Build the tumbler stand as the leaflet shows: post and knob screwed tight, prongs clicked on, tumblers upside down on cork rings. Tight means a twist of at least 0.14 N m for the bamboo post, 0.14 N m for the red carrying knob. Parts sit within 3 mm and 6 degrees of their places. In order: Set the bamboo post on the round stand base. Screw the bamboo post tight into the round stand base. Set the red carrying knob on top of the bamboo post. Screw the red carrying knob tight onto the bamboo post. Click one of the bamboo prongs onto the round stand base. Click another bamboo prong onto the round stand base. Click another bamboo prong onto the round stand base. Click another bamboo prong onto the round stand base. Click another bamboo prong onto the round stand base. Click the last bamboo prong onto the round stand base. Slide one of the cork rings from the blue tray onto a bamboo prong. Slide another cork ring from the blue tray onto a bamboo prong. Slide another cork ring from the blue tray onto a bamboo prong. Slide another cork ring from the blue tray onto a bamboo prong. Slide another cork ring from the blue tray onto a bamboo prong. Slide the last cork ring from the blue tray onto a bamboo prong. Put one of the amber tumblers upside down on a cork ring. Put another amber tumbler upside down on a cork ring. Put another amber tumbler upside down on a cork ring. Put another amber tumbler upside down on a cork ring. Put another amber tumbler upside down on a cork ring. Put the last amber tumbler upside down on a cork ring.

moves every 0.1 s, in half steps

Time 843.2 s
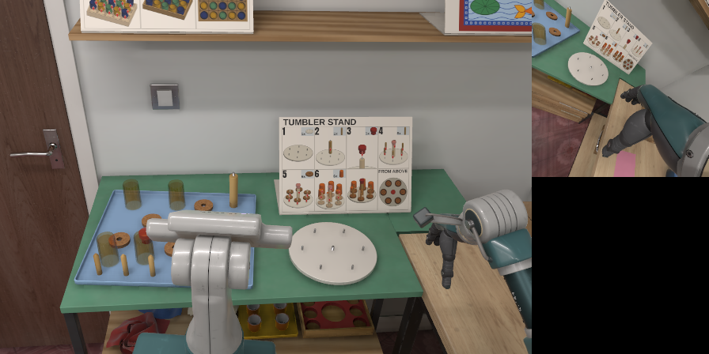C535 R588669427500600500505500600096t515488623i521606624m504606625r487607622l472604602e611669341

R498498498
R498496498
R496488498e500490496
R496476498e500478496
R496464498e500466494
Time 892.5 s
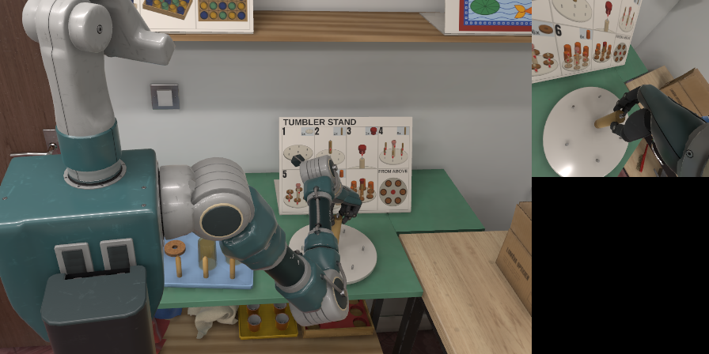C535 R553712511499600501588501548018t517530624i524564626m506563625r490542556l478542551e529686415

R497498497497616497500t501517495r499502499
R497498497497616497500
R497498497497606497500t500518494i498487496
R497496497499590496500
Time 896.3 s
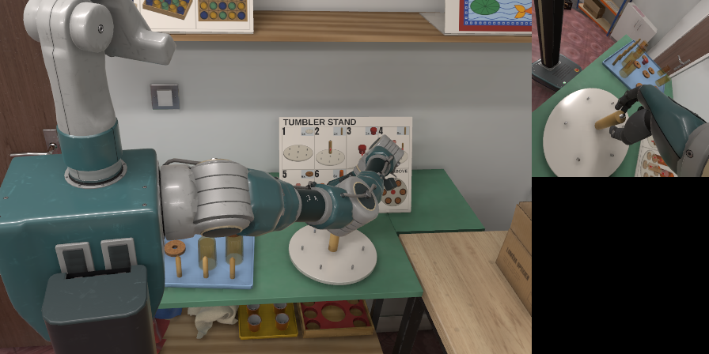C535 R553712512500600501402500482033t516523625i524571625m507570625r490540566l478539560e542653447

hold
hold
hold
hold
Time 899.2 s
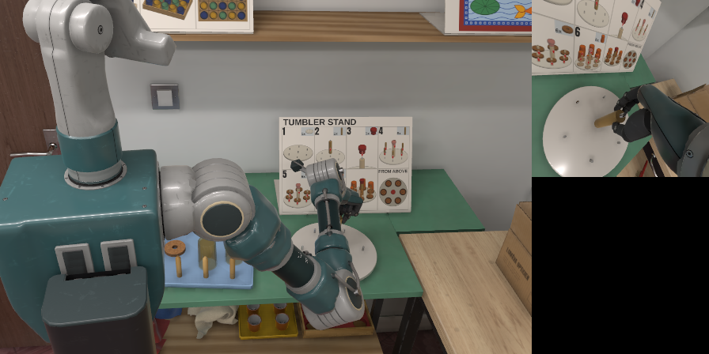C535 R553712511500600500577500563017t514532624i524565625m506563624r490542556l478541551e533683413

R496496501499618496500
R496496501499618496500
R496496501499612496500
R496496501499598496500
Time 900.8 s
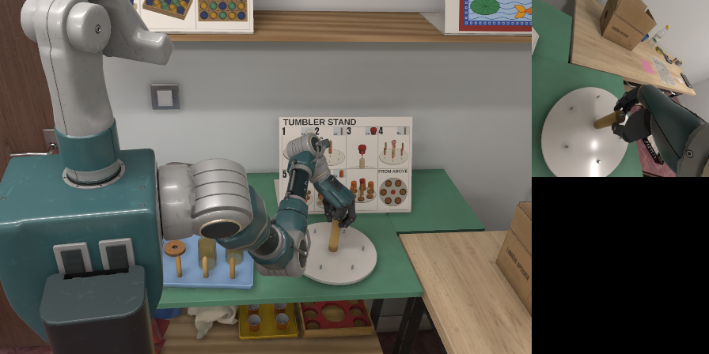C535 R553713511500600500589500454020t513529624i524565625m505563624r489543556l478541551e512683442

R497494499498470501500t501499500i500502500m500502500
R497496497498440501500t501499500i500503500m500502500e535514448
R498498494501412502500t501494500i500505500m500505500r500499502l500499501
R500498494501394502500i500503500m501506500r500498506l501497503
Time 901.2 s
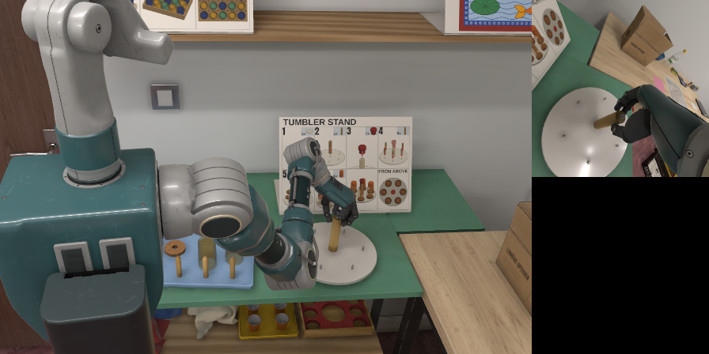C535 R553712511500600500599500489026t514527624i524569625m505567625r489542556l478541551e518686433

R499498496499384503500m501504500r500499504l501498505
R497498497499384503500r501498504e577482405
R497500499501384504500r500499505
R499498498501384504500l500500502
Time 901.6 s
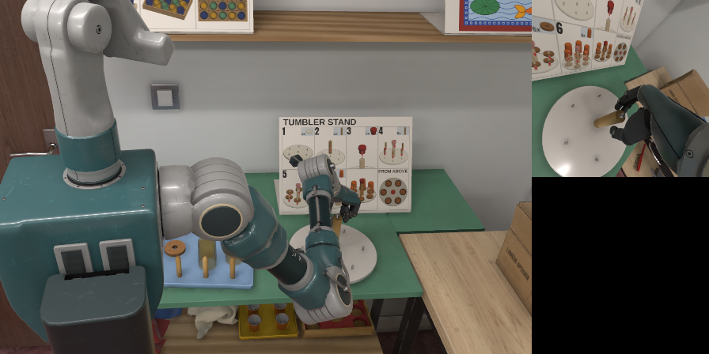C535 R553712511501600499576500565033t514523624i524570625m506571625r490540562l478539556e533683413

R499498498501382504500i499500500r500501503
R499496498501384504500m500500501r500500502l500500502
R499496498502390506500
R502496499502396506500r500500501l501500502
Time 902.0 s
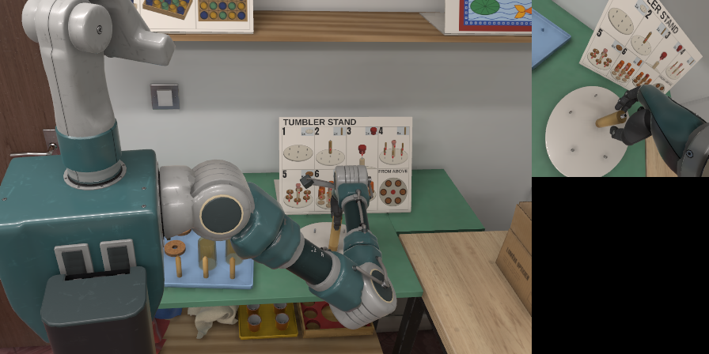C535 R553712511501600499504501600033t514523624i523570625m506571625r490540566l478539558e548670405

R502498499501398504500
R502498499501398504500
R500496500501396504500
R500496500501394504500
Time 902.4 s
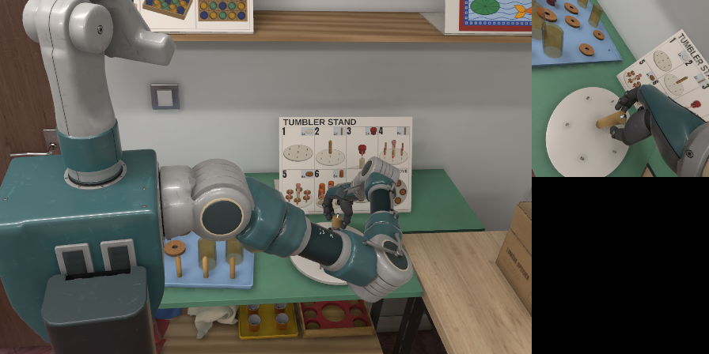C535 R553712511501600500437501577033t514523624i523570625m506571626r490540566l479539559e553661414

R499496498499392504500
R499498498499392504500
R497496499499396504500
R497496497499408503500
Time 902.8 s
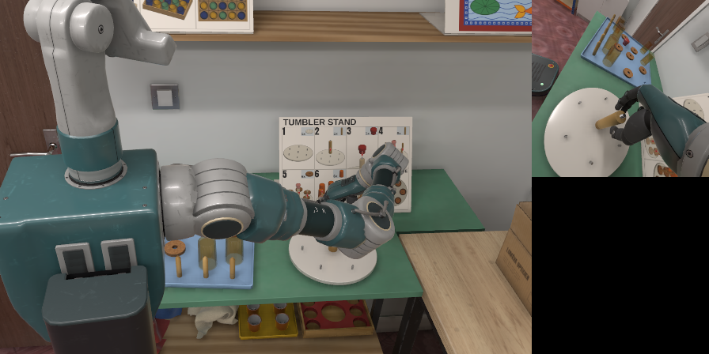C535 R553713512500600501401500513033t514523624i523570625m506571626r490540566l479539559e547656437

R496494495499424503500
R495494493498456501500
hold
R497498492499498498500
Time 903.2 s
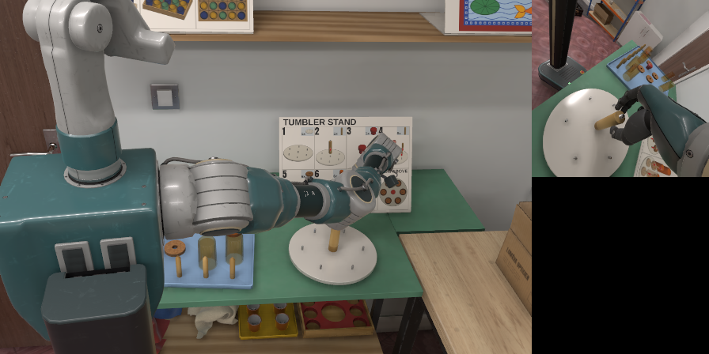C535 R553713512500600500403500477033t514523624i523570625m506571626r490540566l479539559e542652449

hold
hold
hold
hold
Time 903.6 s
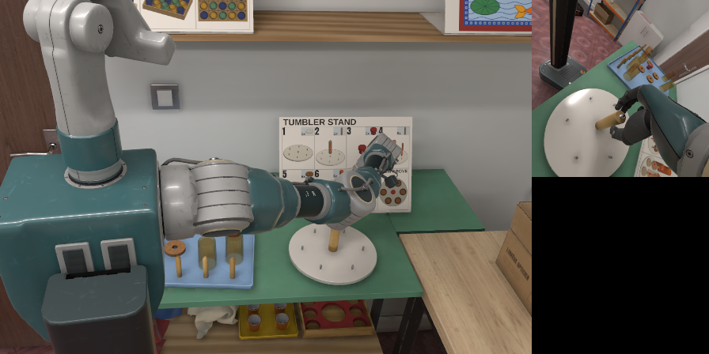C535 R553713512500600500403500477033t514523624i523570625m506571626r490540566l479539559e541652449

hold
R496498495t501503500i500498500m500496500
Rt501505500i500492500m500494500
Ri500496500
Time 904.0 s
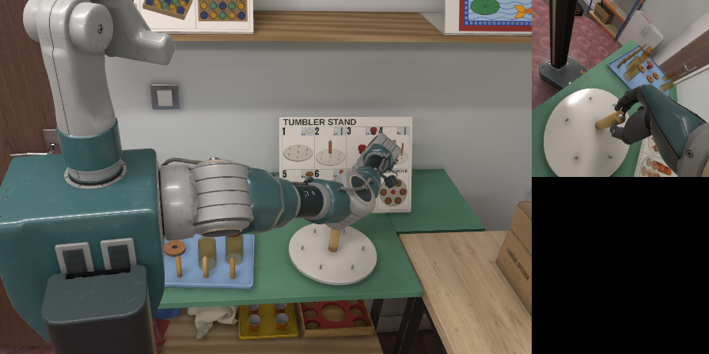C535 R553713512500600500403500477025t515526624i523566625m506567626r490540566l479539559e541652449

R496498495t500504500i500496500m500494499
Rt500504500i501500500m500495500
R496498495500504500500
R496500495500530500500t501509498i499496499m500496498r500500499
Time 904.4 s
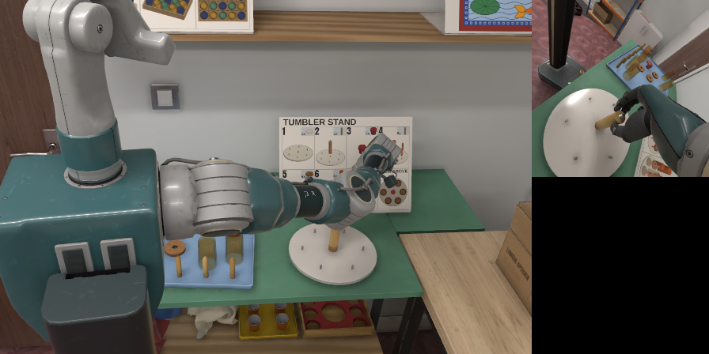C535 R553713512500600500402500480021t515528625i524565625m507563626r490540566l479539559e541652449

R498500494501560497500t502520493i498490497m499491495r500500497l500500498e538516438
R497500492501582497500t503528489i498487496m499488494
R497498492501594497500m499488494r500500497l501500497e554512394
R495496493502602499500t504527489i498485495m500486494r500500497
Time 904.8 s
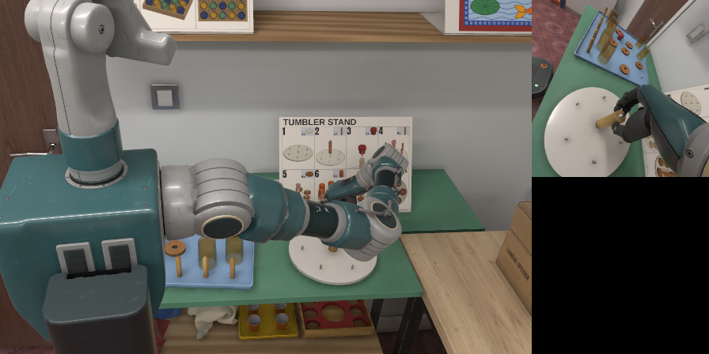C535 R553713512501600500408501538017t514531624i524564625m506562625r490540563l479539557e551655431

R496496495502606499500r500500497l501501498
R496496495501604497500t505526490i498486495m500487494r500500497l500500498
R495496493499600498500t505525491i498488496m499487495r500500497l500500498e520492423
R492498494501596497500t505523492m499488495l500500498e498520439
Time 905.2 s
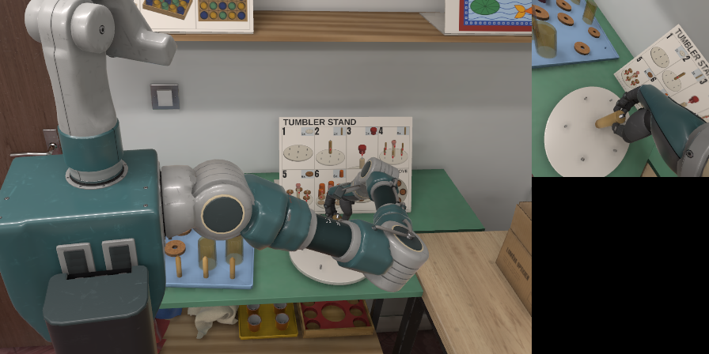C535 R553712512500600499456501590017t513531624i525563625m506563625r490540559l479539554e558654411

R492498496501594497500t506522493i497489497r500501497l500501498e468564452
R492498496501596497500t506520493i498490497m499490496l500501498e453580470
R492498496501602497500t506519494i498491497
R495498498501608497500t506518494m500491496r500501499l500501499
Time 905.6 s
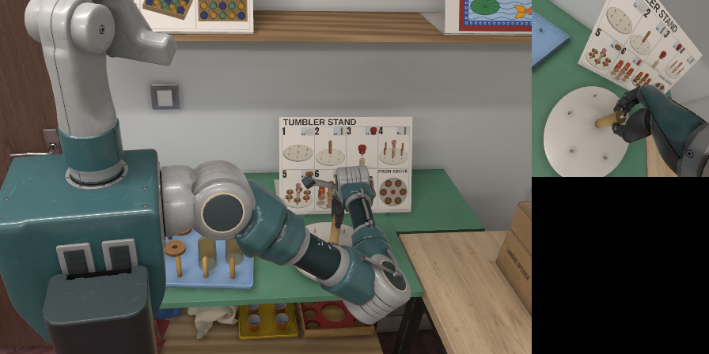C535 R553712511500600500523500597018t514531624i524564625m505562625r490541557l478540552e551667404

R495498498501612497500l500501499
R493496498499616496500i498489497r499501499
R494496500499618496500t504520493i498488497m500490496r499501499
R494496500499618496500t504522492i498487496m500489495r499502499
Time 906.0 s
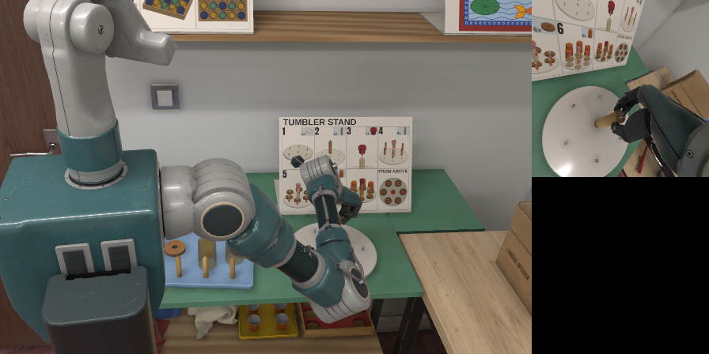C535 R553713511499600500587501550018t515531624i524564625m506562625r490542556l478541551e537679413

R494496500501618496500
R496496501499618496500
R496496501499608496500t504521493i498488496
R496496501499592498500
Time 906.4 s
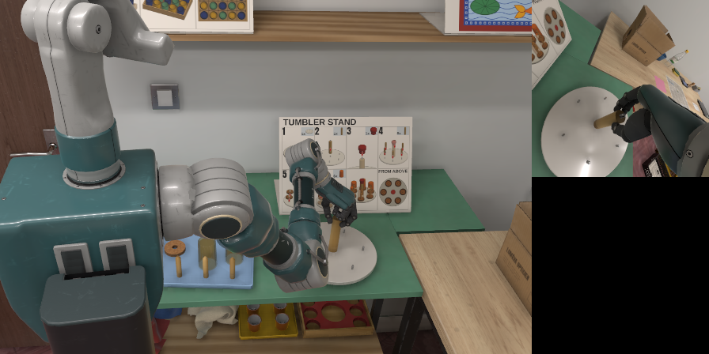C535 R553713511500600500597500474017t515531624i524564625m506562625r490543556l478541551e522683433

R496496499499566498500
R496496499499532498500
Rt504520493m499490496
hold
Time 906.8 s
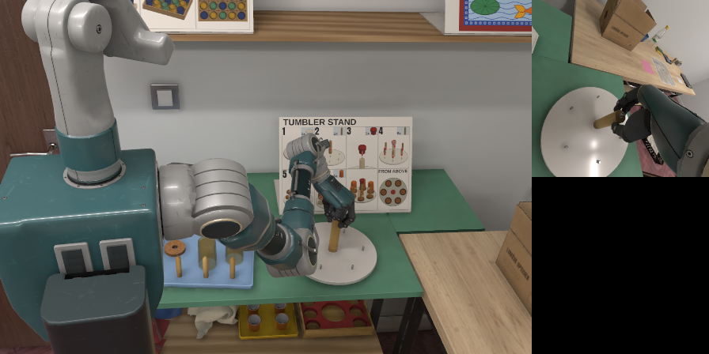C535 R553713511500600500589500454017t515531624i524564625m506562625r490543556l478541551e517682441

hold
R497494499t502510497i499494498m500495498
Rt500499500i500499500m501500500
Ri500501500m501501500
R497494499500496500500t500499500i500501500m500502500
R497496499501472502500t500498500i500502500m500502500
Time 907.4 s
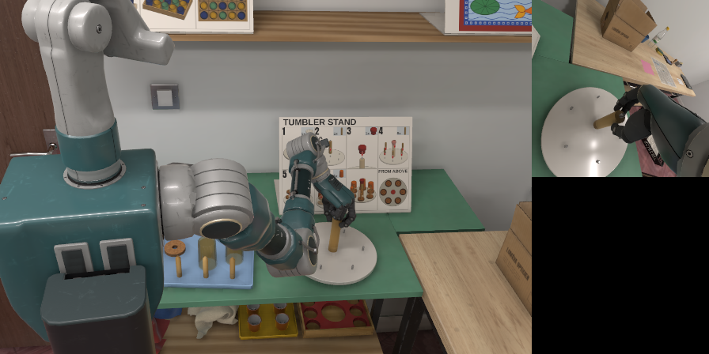C535 R553712511500600500590500457022t515529624i525566626m506565626r490543556l478541551e517681441

R499498498501440502500t500497500i500502500m500502499
R499498496501412502500t500494500i499506500m500506499r500498504l500500502e557510421
R499498496501394502500i499504500m500506499r500499503l500499503
R499498496499386503500i499502500r500498507l501498506
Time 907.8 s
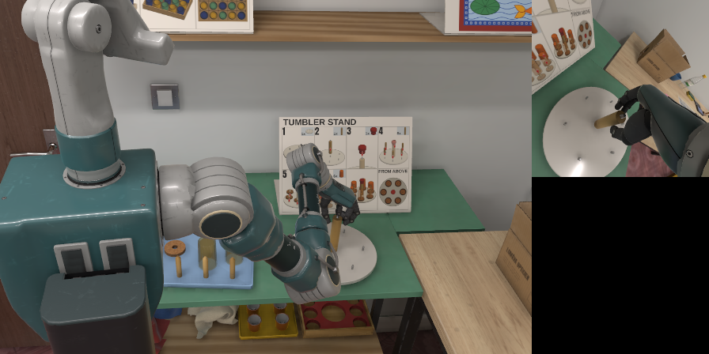C535 R553712511500600499598500520033t515523624i524571626m506571625r490542559l478541553e527683427

R499498496499384503500m500501500r500500504
R499498496501384502500r500500504l500500503e581458410
R499498496501382504500r500500502l500500502
R499498498501382504500r500500502
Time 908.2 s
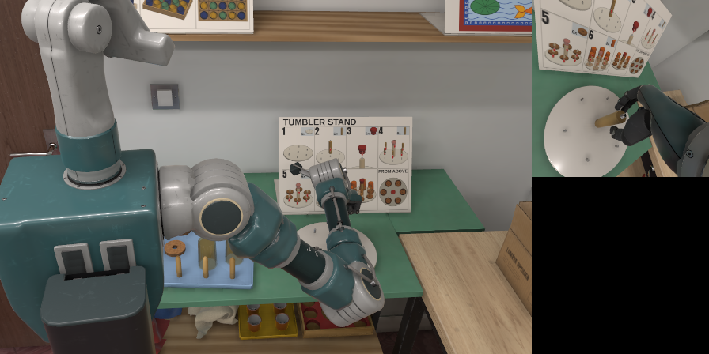C535 R553712511501600499551501586033t515523624i524571626m506571625r490541564l478540558e542676409

R499498498501386504500
R499498498501394504500r500500502l501500501
R502496499502402506500r500499501
R502496499502406506500e521462531
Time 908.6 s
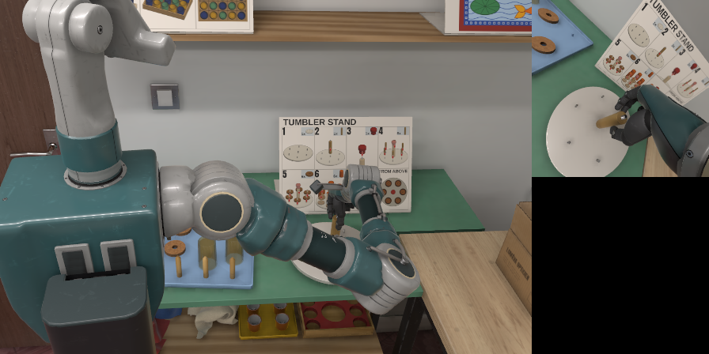C535 R553712511501600499480501598033t515523624i523571626m506571625r490541565l479540559e554661405

R502496499501408504500r500499501l500500501
R501498497501406504500
R501498497501402504500
R499498498501396504500
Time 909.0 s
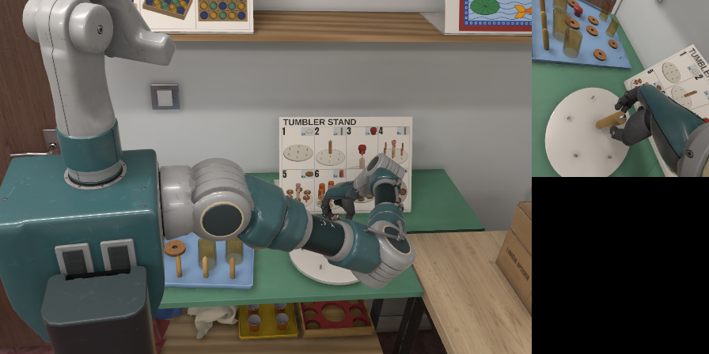C535 R553712511500600500423500563033t515523624i523571626m506571625r490540566l478539560e554658417

R499498498501394502500
R497498499499394503500
R497496497499402503500
R497494497499414503500
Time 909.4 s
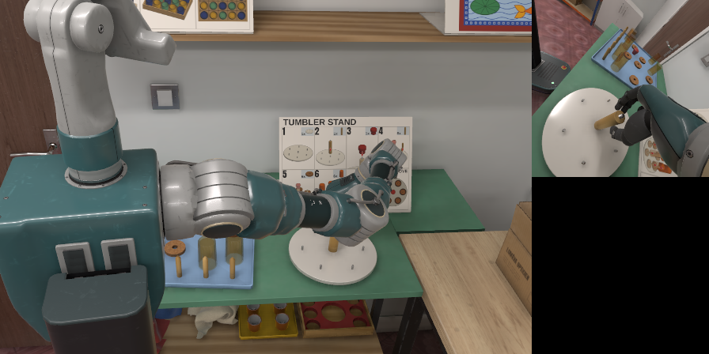C535 R553713512499600501400499497033t515523624i523571626m506571625r490540566l478539560e546654440

R497496492500440500500
R495496493499472498500
hold
hold
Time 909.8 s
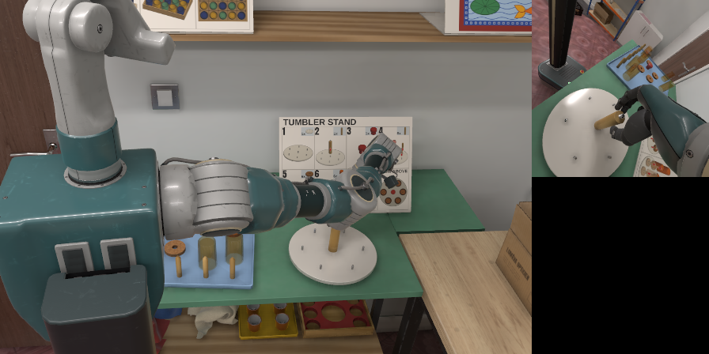C535 R553713512500600501403500478033t515523624i523571626m506571625r490540566l478539560e542651449

hold
hold
hold
hold
Ri500499500
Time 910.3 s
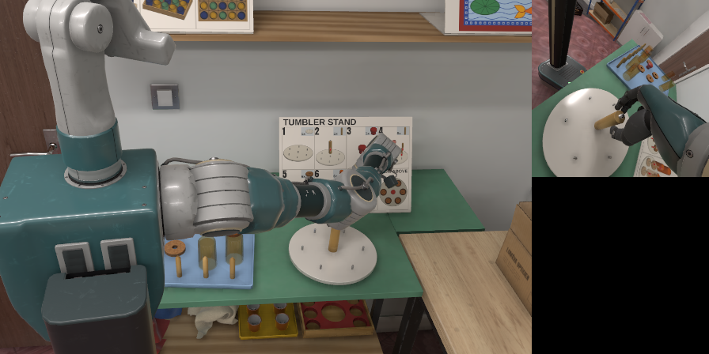C535 R553713512500600500402500478033t515523624i523571626m506571625r490540566l478539560e542651449

R498498494t500505501i500494500m500495501
Rt500510501m500490501
Rt500507500i500494500m500493500
Rt500506500i500495500m500494500
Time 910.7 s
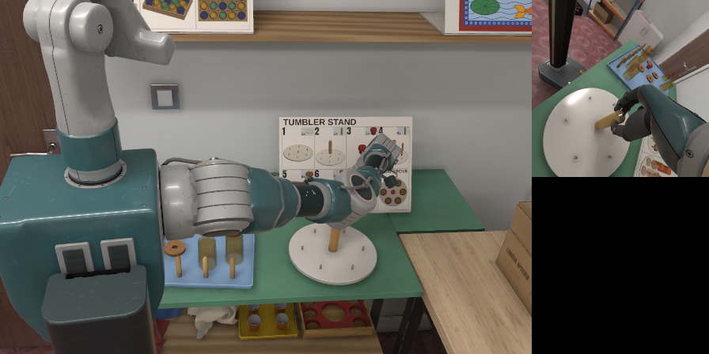C535 R553713512500600500402500478021t515529625i524565626m506564626r490540566l478539560e542651449

Rt501506498i500496499m500498498r500500499
R496498495500504500500t502517494i499492497m500493496r500500497l500500498
R498500494500528500500t503524491i498489496m500490495l501500497
R498500494499558498500t502521493m500492497r500500497
R497498492501582497500t503524491i498488496m499490496r500500497l501501497e552520405
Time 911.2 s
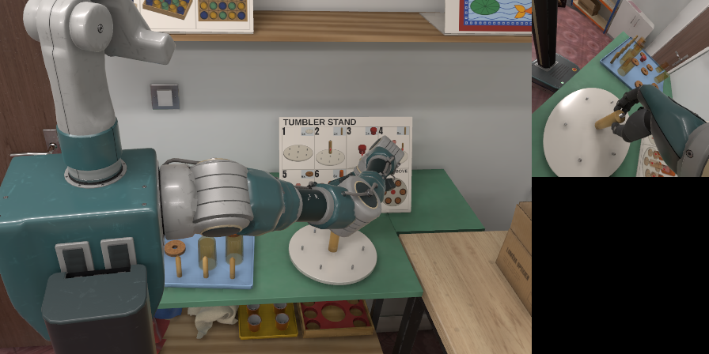C535 R553713512500600500400500497018t514530624i524564625m507563624r490540563l479540557e545654443

R497498492501596497500t503525491i498487496r500500497
R495498493501602497500t504525491r500500497l500500498
R496498495501606497500t505524491i498488496r500501497l500500498
R496498495501604497500
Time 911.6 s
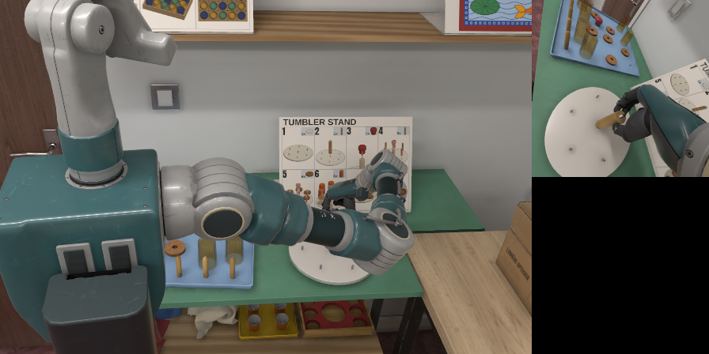C535 R553713512501600499422501563017t512531624i524563625m506563624r490540560l479540554e556655420

R496498495501600497500t506523492i498489497m500491497r500501497l500501498e520492423
R494498496502594499500e500520439
R492498496502592499500t506521493i498490497r500501498l500501498e471562453
R494498496501594497500t506520493m500492497l500501498e455578469
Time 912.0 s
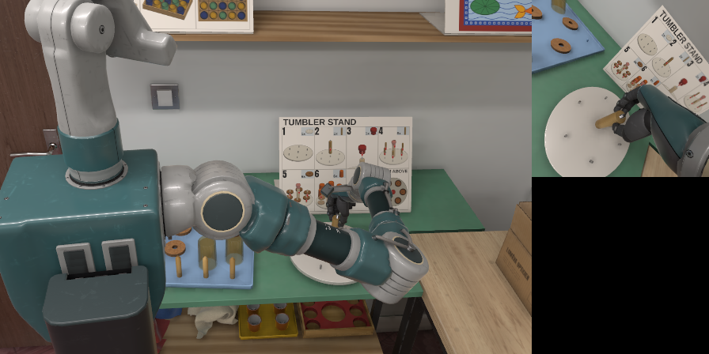C535 R553712511500600500478500598018t513531624i524564625m506563625r490541557l478541552e556659406

R495498498499600496500t506519494r500501499
R495498498499606496500t506518494i499491497r500501499e448568510
R495498498501612496500m500493497r500501499
R495498498501616496500
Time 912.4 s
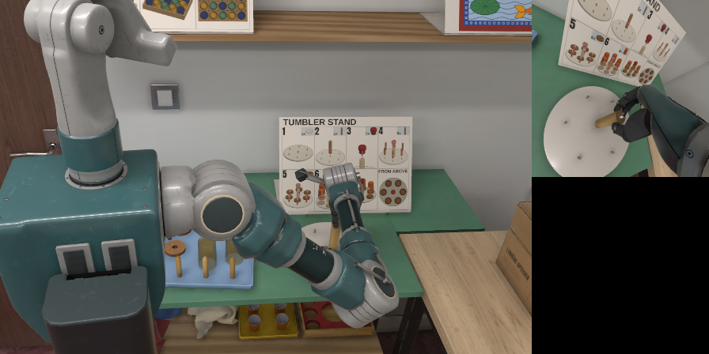C535 R553712511499600500549500587018t514531624i524564625m506563625r490542556l478542551e545673406

R496498499501616496500t505519494i498489497m500492497
R496498499499618496500t504520493i498488496
R496498501499618496500t504521493m500491497
R496498501499618496500
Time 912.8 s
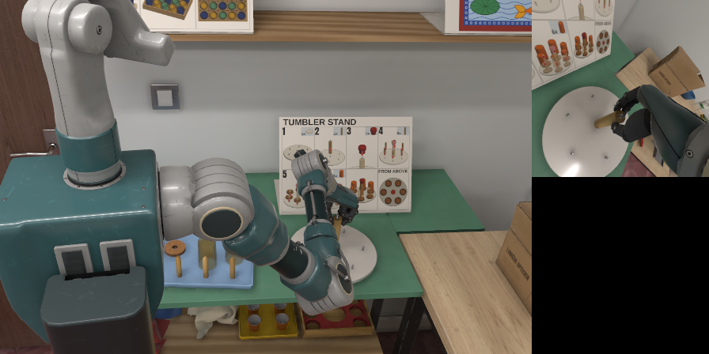C535 R553713511499600500597501523018t515531624i524564625m506563625r490543556l478542551e529683422

R496496499499610496500
R496496499497594497500m499492497e448482593
R496496499497568499500
R496496499499534498500
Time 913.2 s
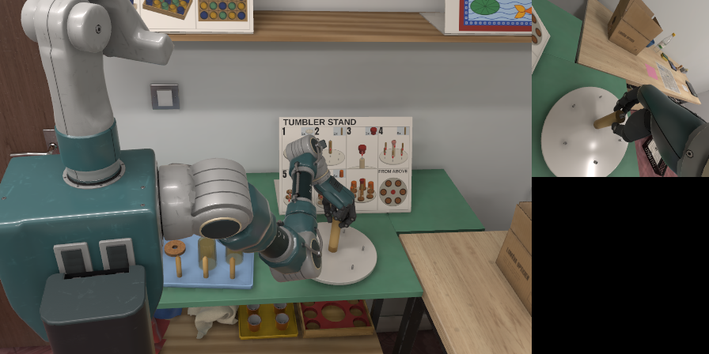C535 R553713511500600500591500458018t514531624i524564625m506563625r490543556l478542551e518682440

hold
R497496499500502500500
hold
Rt505519493m500493497
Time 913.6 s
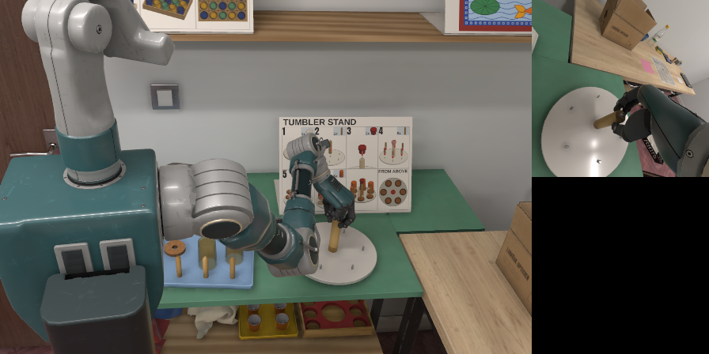C535 R553713511500600500589500454017t514531624i524564625m505562625r490543556l478542551e517681441

hold
Rt503511497i498494498m500496498
Rt500501500i500499500m500499500
R499494498t500499500i500501500m500501500
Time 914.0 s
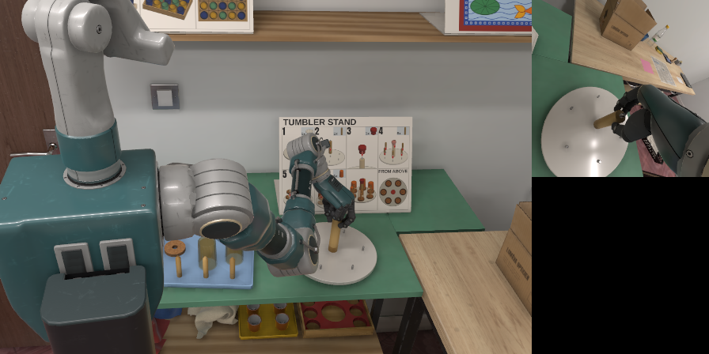C535 R553713511500600500589500454019t514530624i524565625m505563625r490543556l478542551e517681441

Rt500498500i500501500m500501500
R497496499500486500500t500498500i500502500m500502500
R497498497500458500500t500498500i500503500m500502500
R499498496501428502500t500495500i500505500m500506500r500498502l500499501
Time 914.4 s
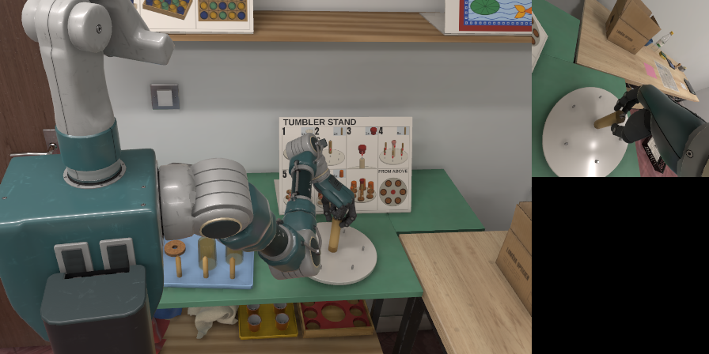C535 R553713512500600500594500465024t514528624i524568625m505566626r490543556l478542551e519682438

R501498496501404502500t501495500m501506499r500498506l501498505
R501498496499390503500i499502500r500499505l500498504e572496405
R499500496499386503500m501501500r500499504l501498504
R497498497501384502500r500500502l501499504
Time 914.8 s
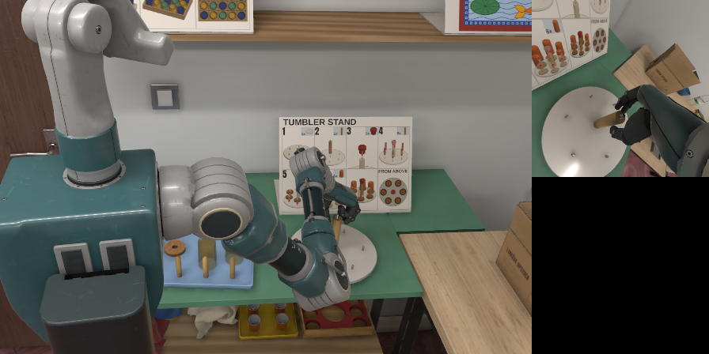C535 R553712511500600499593500537033t515523624i524571625m506572625r490541561l478540555e532682420

R497498497501384504500r500500502e578452415
R499498496501384504500r500500502
R501498497501384504500r500500502l500500502
R501498497502388506500r500500502
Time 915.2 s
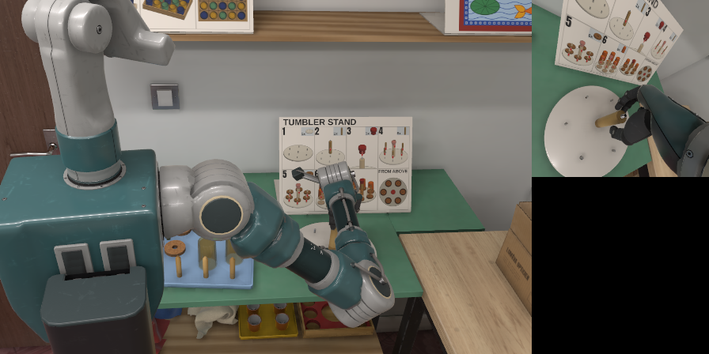C535 R553712511501600499535501594033t515523624i523571625m506571625r490540564l479539559e548670405

R500496500502398506500r500500502
R500496500501406504500e532450518
R502496499501408504500
R502496499501408504500
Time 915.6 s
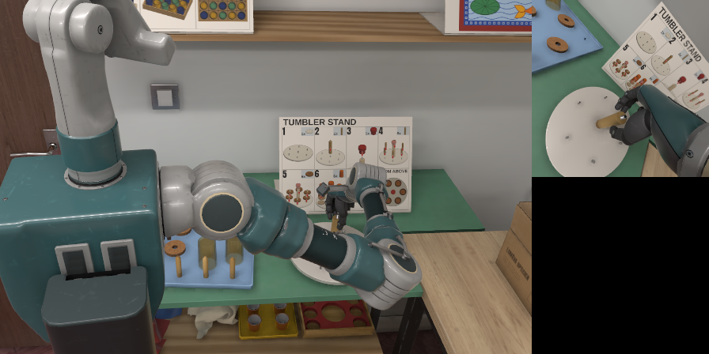C535 R553712511501600499467501594033t515523624i523571625m506571625r490540566l479539560e555659408

R501498497501404504500
R499498498499398504500
R499498498499394504500
R497496499501392504500
